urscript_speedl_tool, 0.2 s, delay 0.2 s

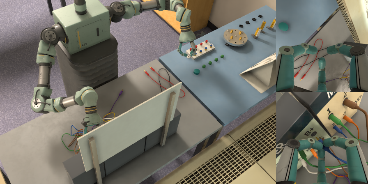R -166 1342 709, 17 66 -73, -64 64 43, 6, tips 0 -7 129, 12 5 134, -12 5 134. L 351 1229 1226, 24 83 -50, 37 -56 -74, 26, tips 0 21 133, 18 -10 133, -18 -11 133. Base. Camera 2317, 3 79 61, 100 -3 0

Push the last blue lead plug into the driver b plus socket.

speedl(in_tool([0.006, -0.015, 0.008, 0.00, 0.00, 0.00]), a=5) # right
rq_move(255) # right
set_thumb([0.000, 0.000, 0.000]) # right
set_index([0.000, 0.000, 0.000]) # right
set_middle([0.000, 0.000, 0.000]) # right
speedl(in_tool([0.000, 0.000, 0.000, 0.00, 0.00, 0.00]), a=5) # left
rq_move(208) # left
set_thumb([0.000, 0.000, 0.000]) # left
set_index([0.000, 0.000, 0.000]) # left
set_middle([0.000, 0.000, 0.000]) # left
set_base([0.000, 0.000, 0.00])
